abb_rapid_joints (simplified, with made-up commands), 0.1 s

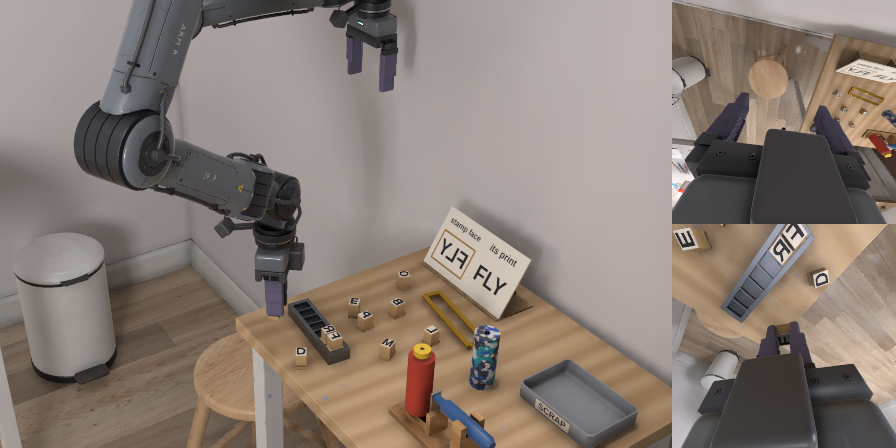R joints -38 15 -19 101 0 -60 65, 136 -206 877, 0 0 -100, -66 -75 0, 19. L joints 18 -7 -24 86 4 -106 22, 493 41 1121, 0 0 -100, 0 -100 0, 94. Torso joints 728. Base. Camera -494 -1311 1789, 48 71 -51, 83 -55 1
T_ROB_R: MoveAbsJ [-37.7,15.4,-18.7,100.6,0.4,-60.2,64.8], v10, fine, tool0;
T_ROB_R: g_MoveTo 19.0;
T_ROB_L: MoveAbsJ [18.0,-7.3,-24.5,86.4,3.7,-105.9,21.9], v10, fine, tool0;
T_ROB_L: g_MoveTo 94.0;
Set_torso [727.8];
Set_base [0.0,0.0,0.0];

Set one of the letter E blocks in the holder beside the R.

T_ROB_R: MoveAbsJ [-33.7,22.0,-21.8,100.3,-9.9,-60.7,56.5], v300, fine, tool0;
T_ROB_R: g_MoveTo 13.0;
T_ROB_L: MoveAbsJ [18.0,-7.3,-24.5,86.5,3.7,-106.0,21.9], v10, fine, tool0;
Set_base [-0.2,0.0,0.0];
